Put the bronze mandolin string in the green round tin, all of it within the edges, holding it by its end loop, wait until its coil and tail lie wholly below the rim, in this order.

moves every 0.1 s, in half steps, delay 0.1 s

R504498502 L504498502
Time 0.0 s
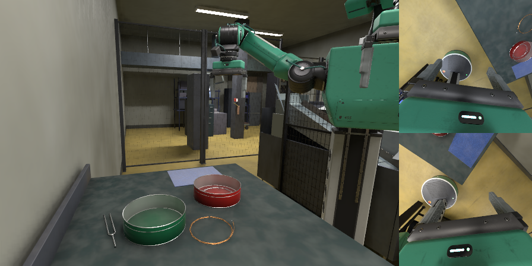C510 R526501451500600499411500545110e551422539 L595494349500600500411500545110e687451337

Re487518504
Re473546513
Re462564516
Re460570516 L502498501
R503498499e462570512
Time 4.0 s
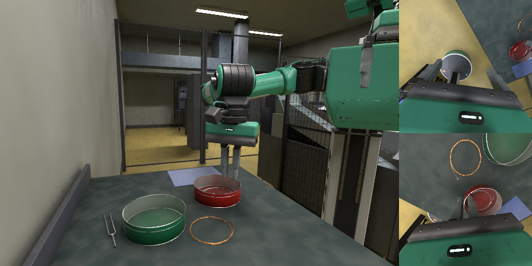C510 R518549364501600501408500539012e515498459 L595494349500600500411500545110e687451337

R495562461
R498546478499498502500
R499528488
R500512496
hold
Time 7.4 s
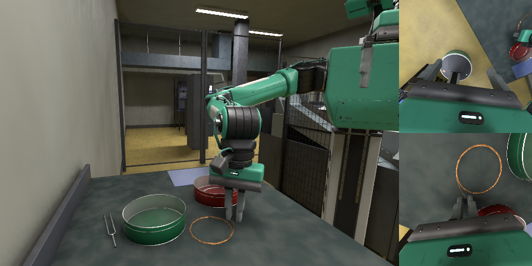C510 R520569358500600500407500537012e520507452 L595494349500600500411500545110e686451337

R501502498
hold
hold
R501504498500502500495
hold
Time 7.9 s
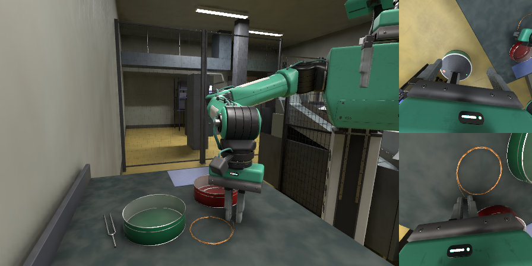C510 R520569357500600500407500537011e520507451 L595494349500600500411500545110e686451337

hold
hold
R500502500500500500495
hold
R502504501
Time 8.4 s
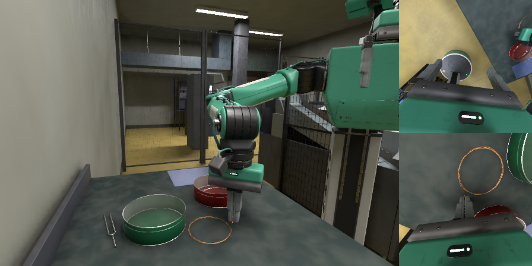C510 R520569357501600500407501537000e520507451 L595494349500600500411500545110e686451337

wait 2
R502496501
R502486501
R502468501
R504450502
R505440503
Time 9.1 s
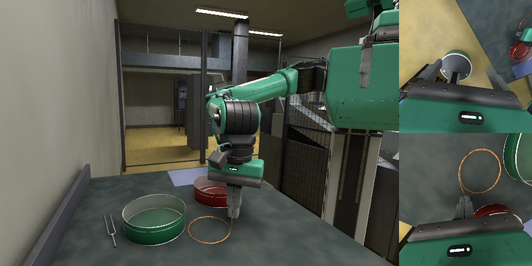C510 R520565357501600500407501538000e520506451 L595494349500600500411500545110e686451337

R504436502
R502438501
R502442501
R502450501
R502458501
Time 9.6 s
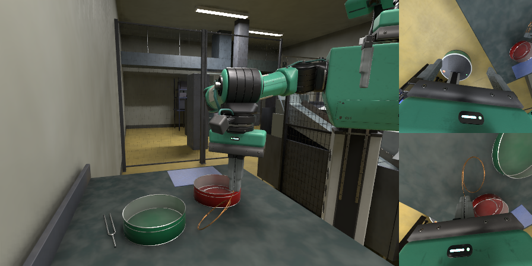C510 R520549357501600500407501538000e518501451 L595494349500600500411500545110e686451337

R499462502
R495466502e498480495
R486466502
R478462502
R471460503502500501500
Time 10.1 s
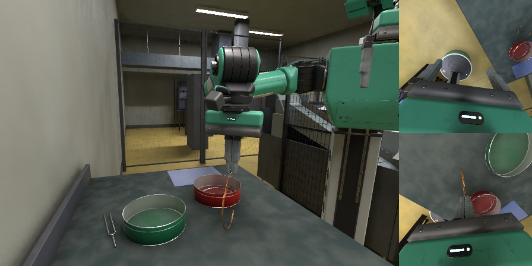C510 R517540357501600500407501537000e518496450 L595494349500600500411500545110e686450337

R462458503
R456460502
R451462504
R448470505
R445478506
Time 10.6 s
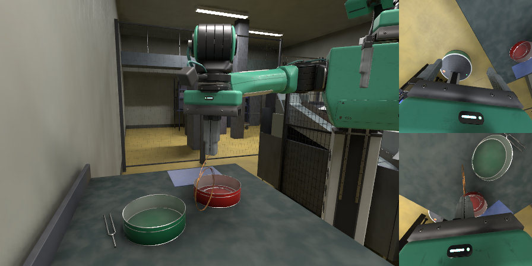C510 R505530358501600501407500537000e517491449 L595494349500600500411500545110e686451337

R445486503
R445490503
R446492504
R451496504
R455496504
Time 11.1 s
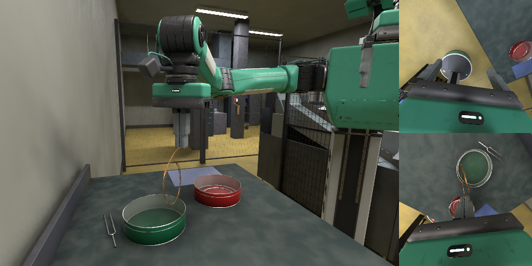C510 R490527358501600501407500537000e518488446 L595494349500600500411500545110e687451337

R460496504
R467496503
R474498502
R484496501
R492496503
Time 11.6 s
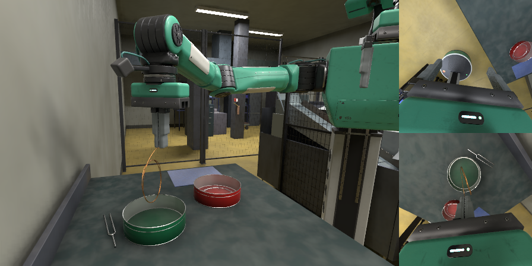C510 R480528359501600501407500537000e519486442 L595494349500600500411500545110e687450337

R499496502499500502500
hold
hold
hold
hold
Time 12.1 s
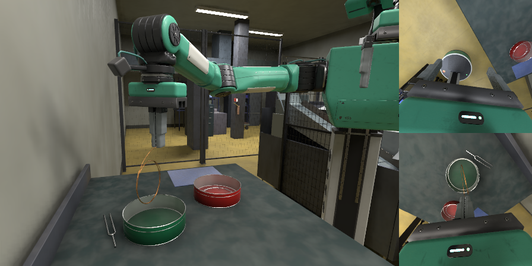C510 R479527359500600501407500537000e519485442 L595494349500600500411500545110e687450337

R505496503
hold
R505496503
hold
hold
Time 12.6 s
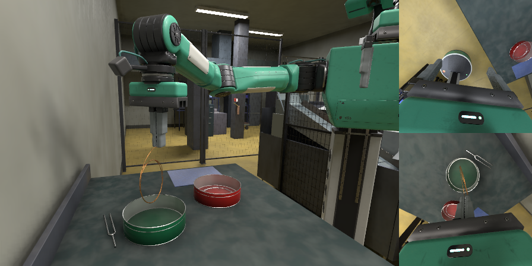C510 R479527359500600501407500537000e519486442 L595494349500600500411500545110e687451337

R504496502
hold
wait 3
R501500503
R497504505
R493512510
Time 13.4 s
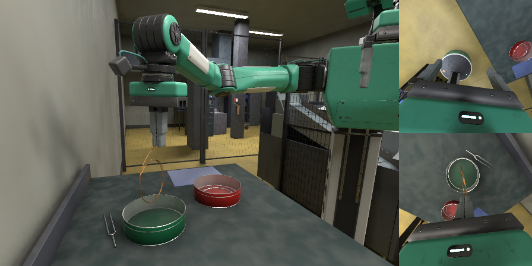C510 R479527359500600501407500537000e519486442 L595494349500600500411500545110e687451337

R488520514
R486532513500494500500e501504498
R486538509500488500500e505506496
R492540503500482500500e508516488
R502542496500476500500
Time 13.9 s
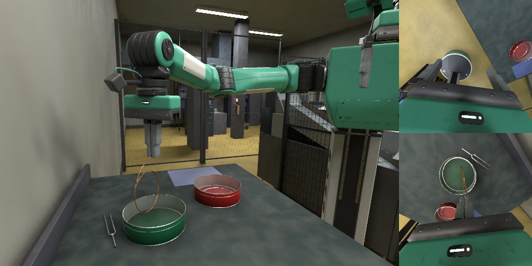C510 R475535361500600501406500533000e519487444 L595494349500600500411500545110e687451337

R520538492500472500500
R534532491499472502500
R537528494499472502500
R535532498500472500500
R530536498498472499500
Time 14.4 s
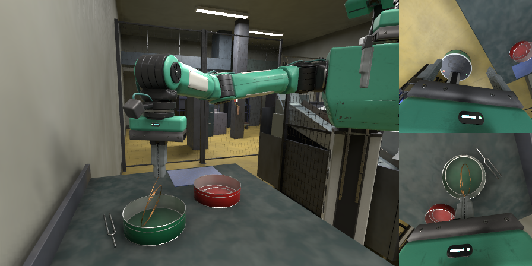C510 R480545359500600500400500509000e519493445 L595494349500600500411500545110e687451337

R525542499500474500500
R520540501500474500500
R515540501500472500500
R512534499500472500500
R510532498500474500500
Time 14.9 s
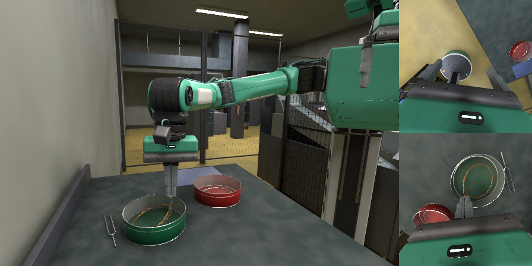C510 R485556359500600500401500483000e519498447 L595494349500600500411500545110e687451337

R507526499500480500500
R506522501500486500500
R506518501
R504512500500498500500
R505506498
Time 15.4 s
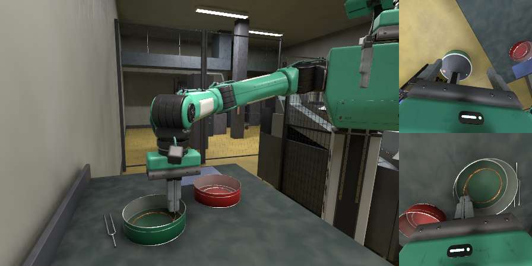C510 R486564359500600500405500468000e520502446 L595494349500600500411500545110e687451337

R504502500
R502500501
hold
hold
hold
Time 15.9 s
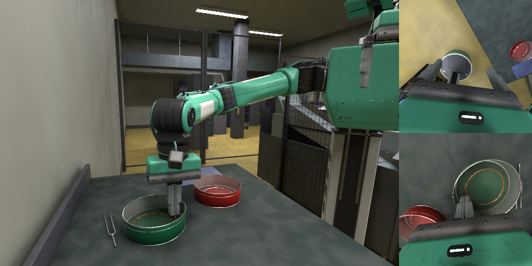C510 R486566358500600500405500467000e521502446 L595494349500600500411500545110e687451337

R504496502500500500510
R504496502500500500508
hold
hold
R504492502
R504484502e502492496
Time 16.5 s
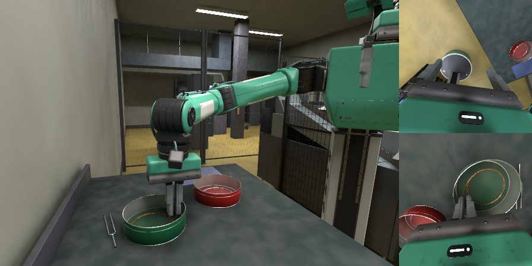C510 R487566358500600500405500467006e521502446 L595494349500600500411500545110e687451337

R502468501e500484496
R502450501e498478495
R504434500e497472496
R504422500
R503416504
